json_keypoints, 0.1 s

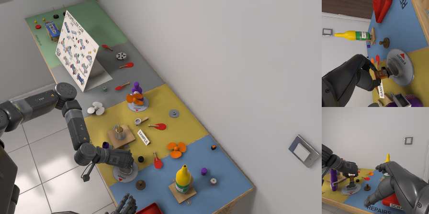R 423 -6 132, 13 81 -57, 77 28 57, 96, tips 15 -12 123, 21 106 124, 4 106 125, -13 107 122, -28 104 102. L 463 230 66, 36 59 -72, -86 51 0, 11, tips 15 -28 124, 15 -64 125, 7 -45 62, -10 -43 56, -22 -42 51. Base. Camera 546 -400 1168, 7 64 -77, 99 -10 0
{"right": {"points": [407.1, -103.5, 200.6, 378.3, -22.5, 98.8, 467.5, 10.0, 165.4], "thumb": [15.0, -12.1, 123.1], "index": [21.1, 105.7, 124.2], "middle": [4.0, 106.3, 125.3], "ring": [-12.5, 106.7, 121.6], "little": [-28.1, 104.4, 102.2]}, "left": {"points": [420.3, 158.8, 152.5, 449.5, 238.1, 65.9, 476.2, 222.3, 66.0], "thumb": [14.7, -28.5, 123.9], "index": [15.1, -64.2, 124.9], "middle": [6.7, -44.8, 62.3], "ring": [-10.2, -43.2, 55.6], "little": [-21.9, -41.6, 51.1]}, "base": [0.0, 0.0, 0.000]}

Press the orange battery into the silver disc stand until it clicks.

{"right": {"thumb": [14.9, -12.0, 123.1]}, "left": {"points": [421.3, 158.7, 151.1, 454.6, 235.5, 64.5, 471.9, 225.4, 64.6], "thumb": [16.8, -46.3, 118.6], "index": [17.9, -47.3, 119.1], "middle": [6.7, -44.9, 62.2], "ring": [-10.3, -43.5, 55.4], "little": [-21.3, -41.3, 51.1]}}
